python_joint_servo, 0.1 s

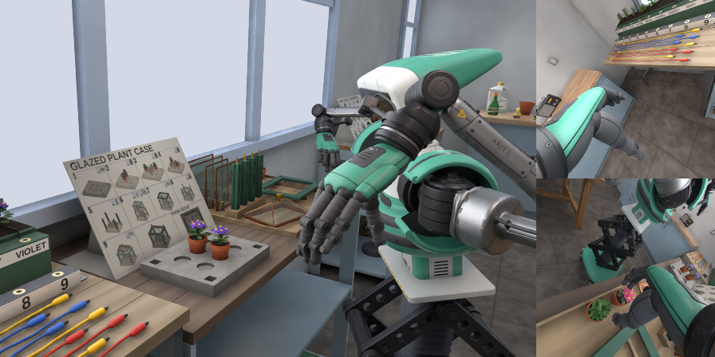R joints 68 123 -74 82 133 -111 -137, 138 -612 123, 0 1 -100, -16 99 1, 58, tips 15 10 125, 24 83 125, 6 84 125, -10 40 66, -22 39 60. L joints 98 117 -46 122 95 -95 31, 299 484 303, 0 0 -100, -91 -42 0, 96, tips 15 12 123, 21 -106 124, 4 -106 125, -13 -107 122, -28 -104 102. Torso joints 220. Base. Camera 426 1081 550, -4 -96 -26, -100 3 5
right.servo_j([1.180, 2.153, -1.294, 1.424, 2.320, -1.931, -2.396])
right.gripper.move(0.058)
right.move_thumb(0.015, 0.010, 0.125)
right.move_index(0.024, 0.083, 0.125)
right.move_middle(0.006, 0.084, 0.125)
right.move_ring(-0.010, 0.040, 0.066)
right.move_little(-0.022, 0.039, 0.060)
left.servo_j([1.716, 2.044, -0.808, 2.136, 1.651, -1.650, 0.536])
left.gripper.move(0.096)
left.move_thumb(0.015, 0.012, 0.123)
left.move_index(0.021, -0.106, 0.124)
left.move_middle(0.004, -0.106, 0.125)
left.move_ring(-0.013, -0.107, 0.122)
left.move_little(-0.028, -0.104, 0.102)
torso.move(0.220)
base.move(0.000, 0.000, 0.000)

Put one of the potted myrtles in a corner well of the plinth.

right.servo_j([1.167, 2.129, -1.309, 1.318, 2.286, -1.962, -2.492])
right.move_thumb(0.015, 0.011, 0.125)
right.move_middle(0.006, 0.083, 0.125)
right.move_little(-0.021, 0.039, 0.060)
left.servo_j([1.716, 2.044, -0.807, 2.136, 1.651, -1.651, 0.535])
